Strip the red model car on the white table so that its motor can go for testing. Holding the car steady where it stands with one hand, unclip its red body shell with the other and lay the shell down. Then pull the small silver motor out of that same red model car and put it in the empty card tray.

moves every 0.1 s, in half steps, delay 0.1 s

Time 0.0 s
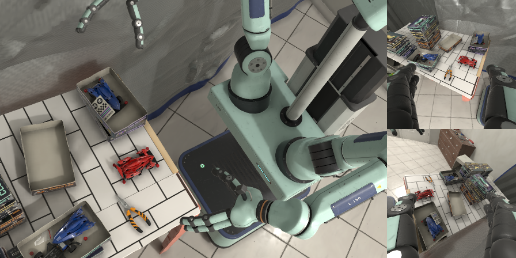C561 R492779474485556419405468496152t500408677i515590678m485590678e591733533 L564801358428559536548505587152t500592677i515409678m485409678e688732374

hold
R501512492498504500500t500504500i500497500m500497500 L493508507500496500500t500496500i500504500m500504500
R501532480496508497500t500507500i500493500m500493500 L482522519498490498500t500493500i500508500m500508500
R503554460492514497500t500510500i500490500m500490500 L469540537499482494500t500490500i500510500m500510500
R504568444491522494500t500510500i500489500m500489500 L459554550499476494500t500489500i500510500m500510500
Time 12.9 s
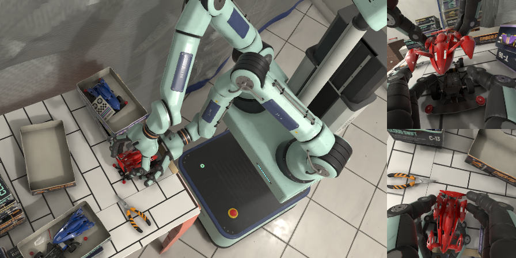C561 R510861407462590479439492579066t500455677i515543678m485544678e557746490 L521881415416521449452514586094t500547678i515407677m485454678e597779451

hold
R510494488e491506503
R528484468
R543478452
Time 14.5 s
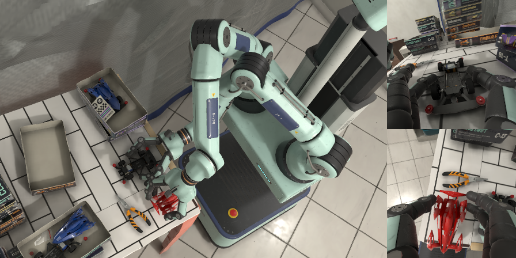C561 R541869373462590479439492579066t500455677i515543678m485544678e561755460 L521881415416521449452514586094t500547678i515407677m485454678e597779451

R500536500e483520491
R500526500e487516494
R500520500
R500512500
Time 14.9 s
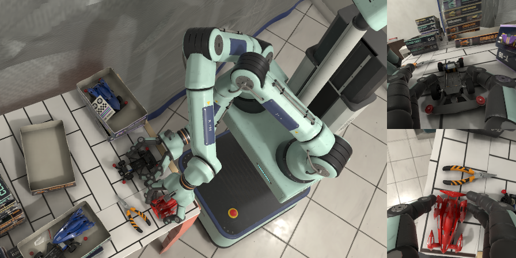C561 R541877373462590479439492579066t500455677i515543678m485544678e557760457 L521881415416521449452514586094t500547678i515407677m485454678e597779451

hold
hold
Rt500512498i500491499m500490498
Rt500505499i500496499m500495499
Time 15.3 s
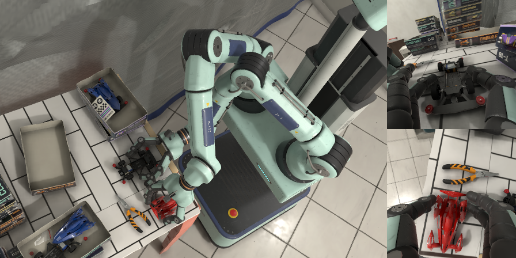C561 R541879373462590479439493579066t500455677i515543678m485544678e557761456 L521881415416521449451514586094t500547678i515407677m485454678e597779451

Rt500499500i500501500m500500501
Rm500501500
Ri500501500m500501500
Rt500499500i500501500m500501500
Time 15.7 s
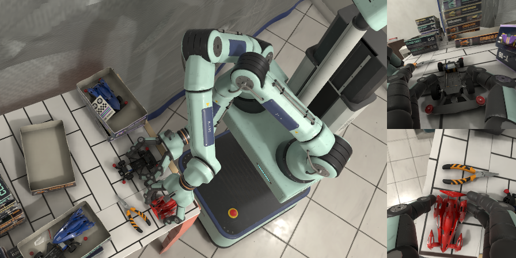C561 R541879373462590479439493579069t500453677i515544678m485546679e557761457 L521881415416521449451514586094t500547678i515407677m485454678e597779451

Rt500498500i500502500m500502500
Rt500494500i500507500m500506500
Rt500491500i500509500m500508500
Ri500509500
Rt500496500i500505500
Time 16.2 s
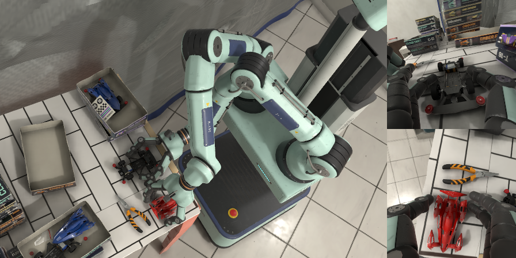C561 R541879373462590479439493579083t500446677i515551678m485552679e557761457 L521881415416521449452514586094t500547678i515407677m485454678e597779451

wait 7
R500498500
R500490500
R500482500
R500470498
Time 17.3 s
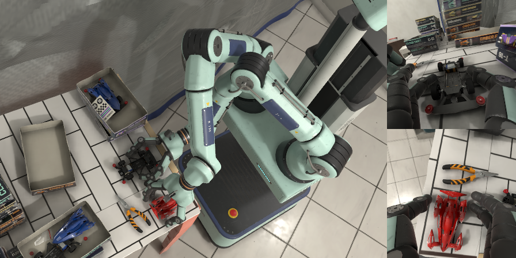C561 R541878373462590479439493579087t500444677i515554678m485554679e557760457 L521881415416521449452514586094t500547678i515407677m485454678e597779451

R500456498
R500446500
R498444500
R498448500
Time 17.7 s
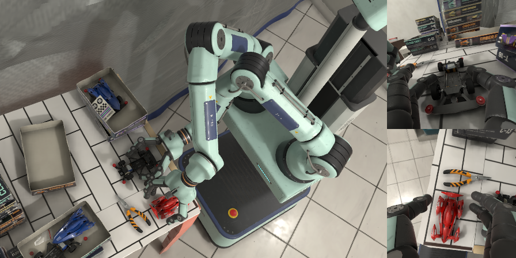C561 R541867373462590479439493579087t500444677i515554678m485554679e559755462 L521881415416521449451514586094t500547678i515407677m485454678e597779451

R498458500500500500500
R500476500
R498492500
hold
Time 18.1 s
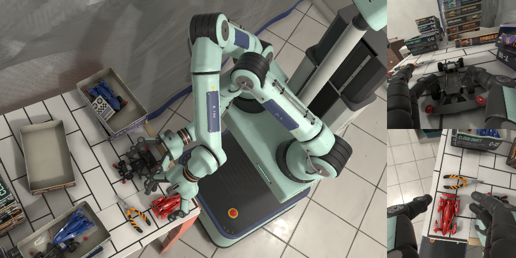C561 R541860373462590479439493579087t500444677i515554678m485554679e560753464 L521881415416521449451514586094t500547678i515407677m485454678e597779451

R498500500
hold
Rt500497501i500504501m500503500
Rt500488503i500514502m500513502
Rt500477503i500526502m500524502
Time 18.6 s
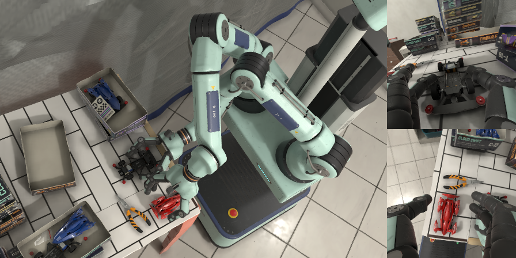C561 R541860373462590479439493579091t500442677i515556679m485555679e560753464 L521881415416521449451514586094t500547678i515407677m485454678e597779451

Rt500469500i500528500m500525501
Rt500476498i500518499m500524498
Rt500487497i500513497m500515497
Rt500495498i500507498
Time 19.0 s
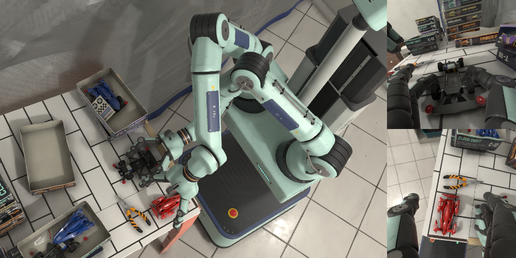C561 R541860373462590479439493579152t500410678i515585679m485588679e560753464 L521881415416521449451514586094t500547678i515407677m485454678e597779451

R500500500
Rt500501499i500498499m500498499
Rt500497497i500494501m500494501
Rt500515505i500478506m500478506
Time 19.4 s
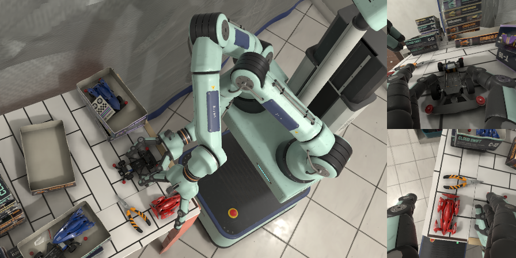C561 R541860373462590479439493579152t500409677i515588678m485588678e560752464 L521881415416521449451514586094t500547678i515407677m485454678e597779451

Rt500527508i500478505m500478505
Ri500478505m500478505
Rt500528506i500478503m500478503
Rt500528503i500478501m500478501
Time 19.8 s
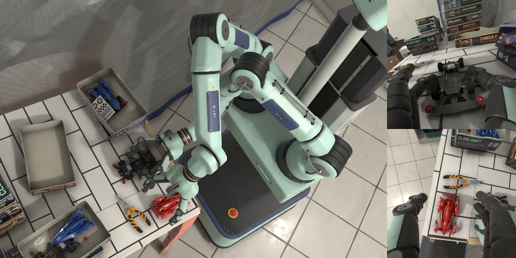C561 R541860373462590479439493579109t500433684i515565684m485565684e560752464 L521881415416521449451514586094t500547678i515407677m485454678e597779451

Rt500527502i500478501m500478501
Rt500520500i500478499m500478499
Rt500514498i500479498m500479498
Rt500511497i500483497m500483497
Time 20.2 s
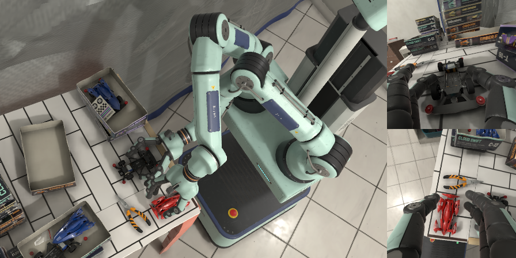C561 R541860373462590479439493579054t500462686i515538685m485539685e560752464 L521881415416521449451514586094t500547678i515407677m485454678e597779451

Rt500510496i500488496m500487496
Rt500510495i500491496m500491496
Rt500503495i500502497m500502497
R489498514501504496500t500482488i500519491m500519491
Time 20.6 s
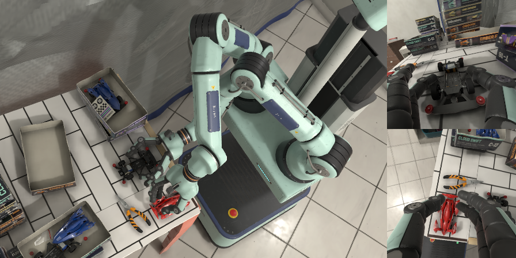C561 R541860373462590479439493579024t500475681i515522680m485522680e560752464 L521881415416521449451514586094t500547678i515407677m485454678e597779451

R476494536502508490500t500484485i500517487m500517487
R463490552504510487500t500491481i500509483m500509483
R459490560505512485500t500502486i500498487m500498487
R457492562505514483500t500506492i500492493m500492493
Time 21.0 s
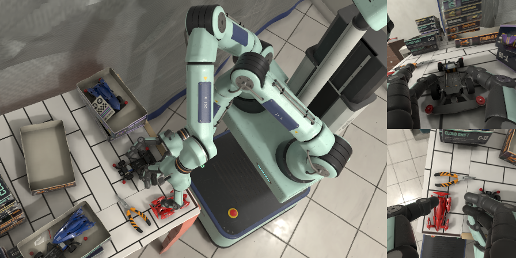C561 R536858382467593482443496582050t500463664i515536665m485536665e558751470 L521881415416521449451514586094t500547678i515407677m485454678e597779451

R456498566505514483500i500490497m500490497
R457504562505514483500t500503499i500490499m500490499
R460508558505514483500t500504500i500494499m500494499
R462514554505512485500t500506500i500495500m500495500
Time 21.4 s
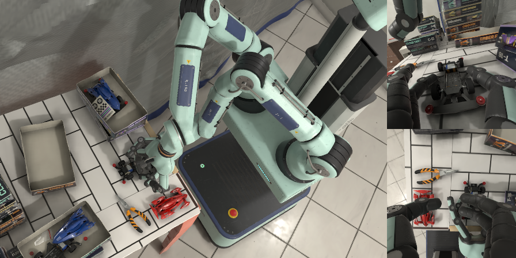C561 R527858395478597488452500588034t500468658i515525660m485525660e554751481 L521881415416521449452514586094t500547678i515407677m485454678e597779451

R462520554505512485500t500506500i500497500m500497500e472516536
R465526551505512485500t500505500
R466530547505512485500
R476532534504508490500t500501500
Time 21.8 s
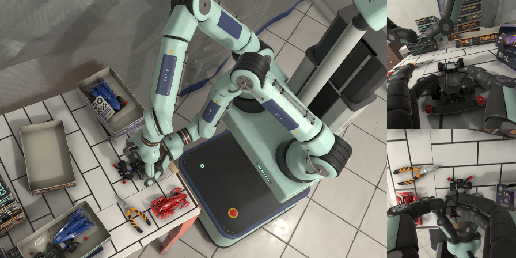C561 R520863407488599492460502591024t500475658i515522660m485522660e548754489 L521881415416521449452514586094t500547678i515407677m485454678e597779451

R484534522501504494500t500502499i500497499m500497499
R492536511500502498500t500501500i500499500m500499500
R495536505t500501500i500499500m500499500
R500536502i500501501m500501501
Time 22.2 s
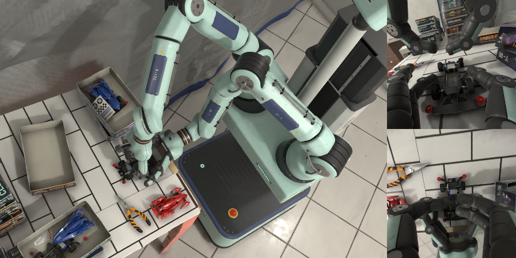C561 R517870411491599493463503593021t500476658i515520660m485520660e544757491 L521881415416521449451514586094t500547678i515407677m485454678e597779451

R500534500t500501500
R500524500
Rt500501500
hold
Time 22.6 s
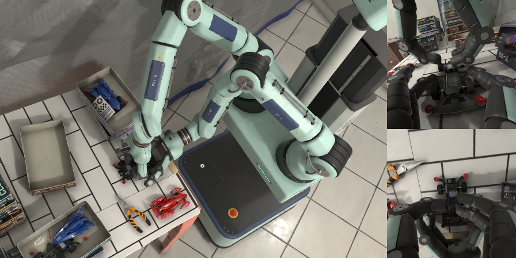C561 R517876411491599494463503593021t500477658i515521660m485521660e542760489 L521881415416521449452514586094t500547678i515407677m485454678e597779451

hold
R500510500 L502510500m500509499
R500518500 Lm500513499
R500520500 Lm500518498
R500516500 L502510498m500520497
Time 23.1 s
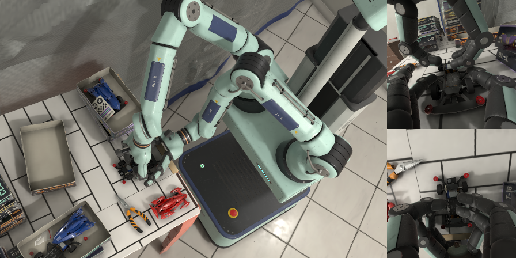C561 R517878411491599493463503593021t500477658i515521660m485521660e542761488 L521881415416521449451514586094t500546678i515407677m485453678e597780452

R500514498
R498510498 Lm500520497
R498508500
R500506500
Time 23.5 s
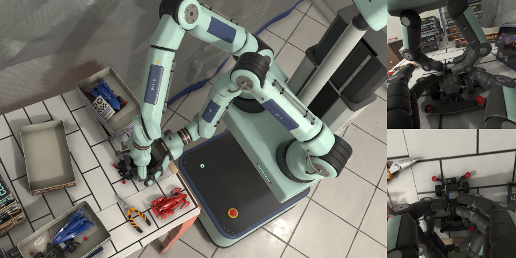C561 R517881411491599493463503593021t500477658i515521660m485521660e541762487 L521881415416521449451514586094t500547678i515407677m485454678e597780452

hold
hold
Rt500503501i500496500m500496500
R498502500t500505501i500495500m500495500
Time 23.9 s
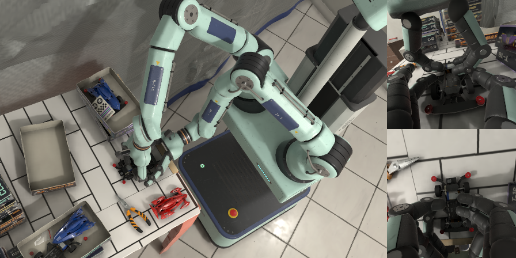C561 R517881411491599494463503593021t500478658i515521660m485521660e541762487 L521881415416521449451514586094t500547678i515407677m485454678e597780452

Rt500505500i500499500m500495500
Rt500501500m500495500
Rt500499499i500500499m500495500
Rm500495500
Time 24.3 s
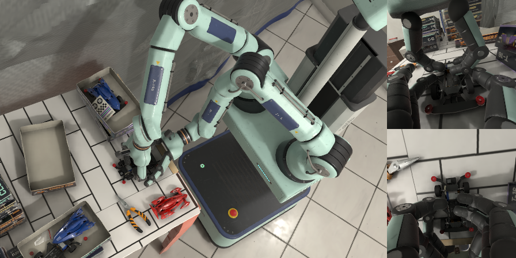C561 R517881411491599494463503593015t500480659i515520661m485515660e541762487 L521881415416521449451514586094t500547678i515407677m485454678e597780452

Rm500495500
Rm500495500
Rt500502499i500499499m500499499
Rt500508497i500494498m500496497
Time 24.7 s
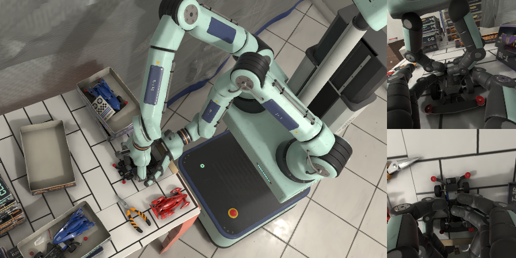C561 R517881411491599494463503593013t500479659i515520660m485509660e541762487 L521881415416521449451514586094t500547678i515407677m485454678e597780452

Rt500513493i500489495m500492494
Rt500517490i500485493m500489493
hold
Rt500517490i500483492m500493497
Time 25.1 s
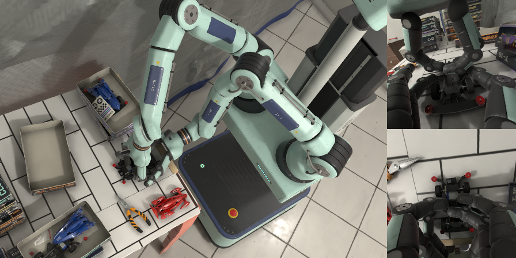C561 R517881411491599493463503593005t500483658i515521661m485501654e541762487 L521881415416521449451514586094t500547678i515407677m485454678e597780451

Rt500516491i500480490
Rt500515492
Rt500515492i500478489m500496499
hold
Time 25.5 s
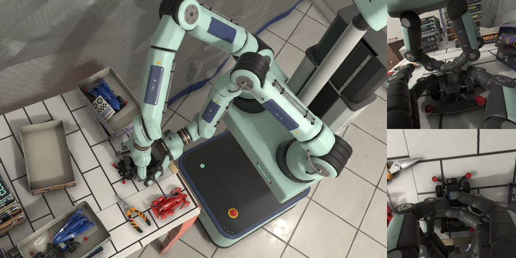C561 R517881411491599493463503593003t500485657i515522662m485498654e541762487 L521881415416521449451514586094t500547678i515407677m485454678e597780451

hold
Rt500516491i500477488m500496498
hold
R498504502
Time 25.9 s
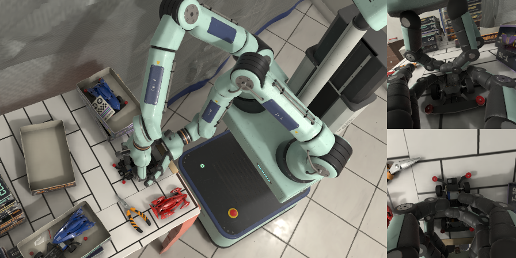C561 R517881411491599493463503593003t500485658i515522662m485497655e541762487 L521881415416521449451514586094t500547678i515407677m485454678e597780451

R498502500
R498498500
R498494500
R500492500t500516491i500475487
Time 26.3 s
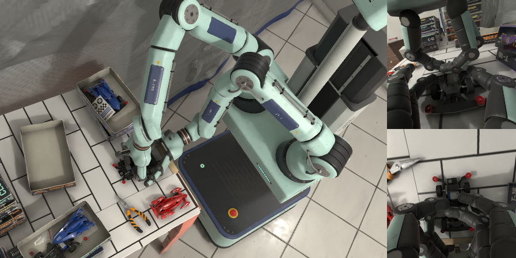C561 R517880411491599493463503593002t500485658i515522662m485498655e541762487 L521881415416521449452514586094t500547678i515407677m485454678e597780452

R500492500
R500490500
R498486500t500516490i500474485m500495497
R498480500 L502508498
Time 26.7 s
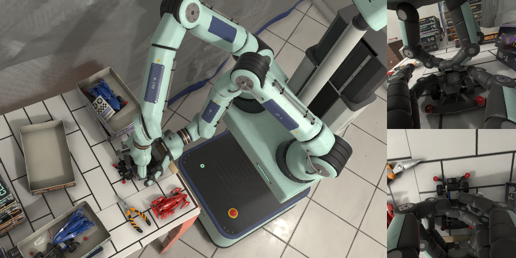C561 R517878411491599493463503593002t500486659i515522663m485498655e541761488 L521881415416521449451514586094t500547678i515407677m485454678e597780452

R500476500 L502502498
R500480500 L502500498
hold
hold
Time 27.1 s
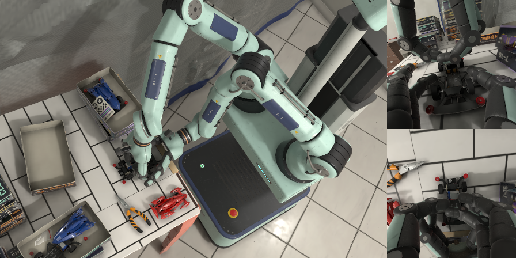C561 R517874411491599493463503593002t500486659i515522663m485498655e543759489 L521881415417522449452515586093t500547678i515407677m485455678e597779451

R500500500
hold
hold
R484480499499502504500 Lt500495500m500502500
R466460498499502508500 Lt500499500m500500501
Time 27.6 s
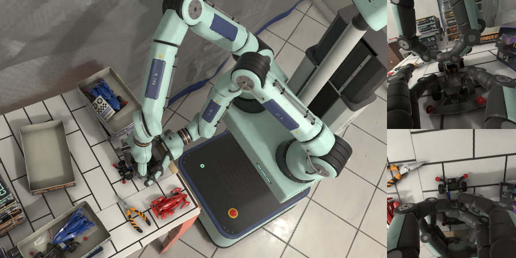C561 R517874411491599493463503593002t500485659i515522663m485498655e543759489 L521881415417522449452515586094t500547678i515407677m485455679e597779451

R452444498498502512500t500516491i500473484m500494497 Lt500501500m500499500
R441442498496504513500
R429448498495504515500 L500500500t500501500m500500499
R417460496495504515500 Lt500501500
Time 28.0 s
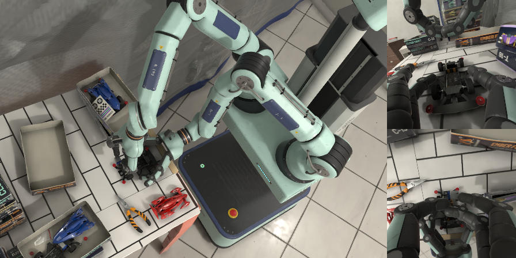C561 R505862411482598491465502594002t500485660i515522663m485497656e546756492 L521881415417522449451515586096t500549678i515407677m485453679e597779451

R407476496495506517500 L500500500t500506500m500495500
R401490497495506517500 L500494498t500515499i500501501m500487500
R399500497495504517500 L500478500t500525498i500502501m500481500
R397506497495504517500 L500460500t500527497m500479499
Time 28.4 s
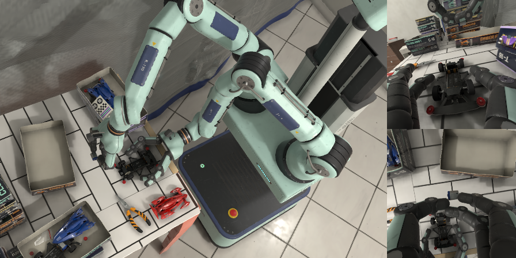C561 R485857410471595489468501595002t500485660i515522663m485497656e544758491 L521880415417522449452515586109t500558678i515407677m485445679e598778451

R397510497495504517500 L504450503t500518499m500481499
R399512495495504517500 L511448506t500507500i500501500m500488499e527454486
R409516497497504516500 L520448514m500494500e532454491
R419522496498502512500 L529450519e538456500
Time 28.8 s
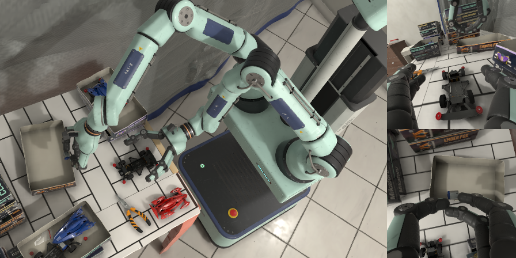C561 R463859410460591488471500596002t500485660i515522663m485497656e538765488 L523869416417522450452515586140t500579676i515409678m485424678e602769448

R427526498 L539454523e541460509
R434530497497500504500 L542460525e542464513
R448528497 L536466524e538470513
R462524498t500517490i500473483m500495496 L529474519e531478511
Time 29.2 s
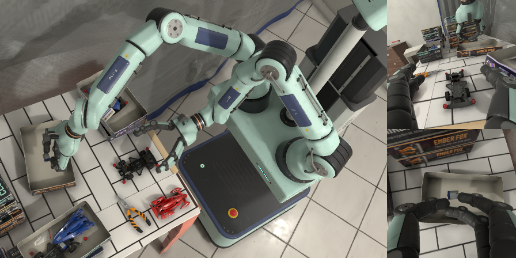C561 R448865409457589487471500596002t500485660i515522663m485497656e532775484 L531860421416522450452515586140t500578676i515409678m485423678e611760449

R478514498 L517484509e517490507
Le505498505
R500500500 L500500500
hold
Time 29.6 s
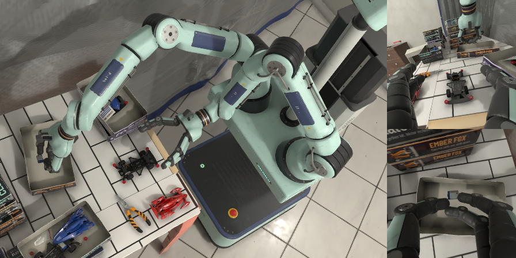C561 R444867409457589487471500596002t500485660i515522663m485497656e530780483 L534857423417522449452515586140t500578676i515409678m485423678e615757450

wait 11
Li500501500
Li500502500
Li500503500
Li500503500
hold
Li500502500
Rt500517491i500473482 Li500502500
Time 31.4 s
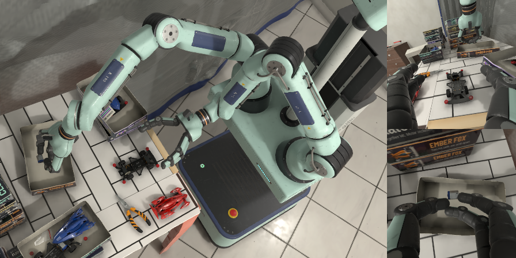C561 R444867409456589487471500596002t500485660i515522663m485497656e530780483 L534857423417522449452515586137t500579676i515414678m485423678e615757450

Li500503500
Li500503500
Li500503500
Li500503500
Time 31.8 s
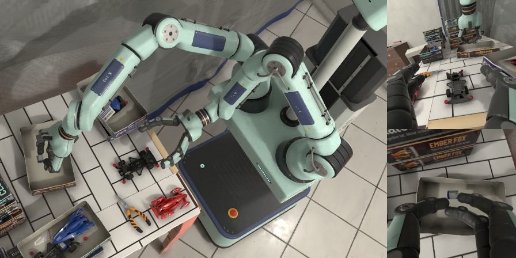C561 R444867409456589487471500596002t500484662i515521662m485496656e530780483 L534857423417522449452515586135t500578676i515417678m485423678e615757450

R500504500
R500524500t500519487i500475485 Li500502500
R500544500 Li500502500
R500552500 Li500503500
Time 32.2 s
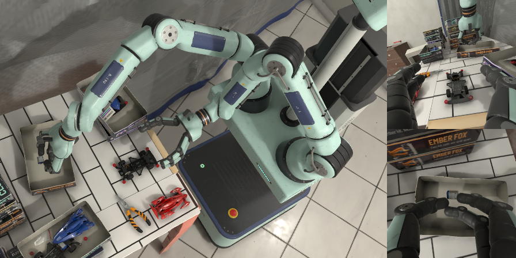C561 R444871409456589487471500596002t500483663i515519660m485496656e529781483 L534857423417522449452515586134t500578676i515420678m485423678e615757450

R500550500
R500538498
R500526500t500520486i500477487
R502520500
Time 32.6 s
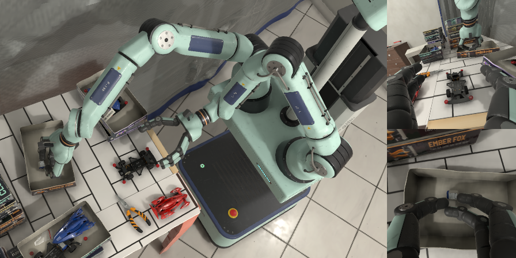C561 R444880409456589487471500596002t500483663i515519660m485496656e528785481 L534857423417522449452515586132t500578676i515423678m485423678e615757450

R502516500
R500508500
R500506500
hold
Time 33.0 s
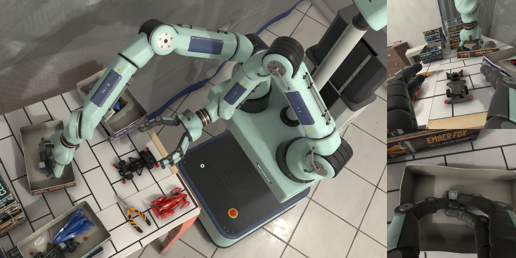C561 R444882409456589487471500596002t500483663i515520660m485496656e527786481 L534857423417522449452515586132t500578676i515423678m485423678e615757450

hold
R500500500500500500500t500520485i500477488
hold
hold
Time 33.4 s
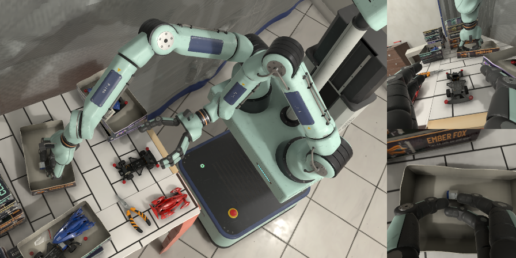C561 R444882409456589487471500596002t500483663i515520660m485496656e527786481 L534857423417522449452515586132t500578676i515423678m485423678e615757450

hold
Rt500517488i500481491
Rt500507496i500492497m500499499
Rt500499500i500499500m500501500
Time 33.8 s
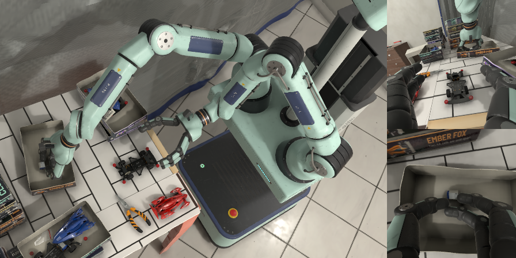C561 R444882409456589487471500596002t500484662i515520661m485496656e527786481 L534857423417522449452515586132t500578676i515423678m485423678e615757450

Ri500500499
Rt500498500i500501499m500501500
Rt500498500m500501500
Rt500496500i500503500m500505501
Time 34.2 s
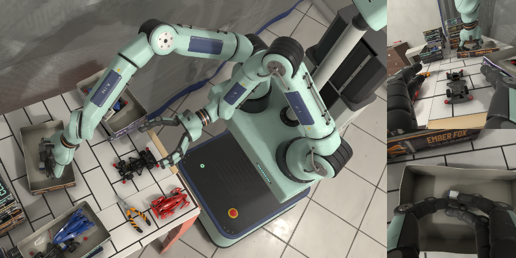C561 R444882409456589487471500596004t500483662i515521661m485497656e527786481 L534857423417522449452515586132t500578676i515423678m485423678e615757450

Rt500496498i500506500m500513502
R500500500t500495497i500509499m500519502
Rt500493498i500511500m500522503
Rt500491500i500511503m500520502
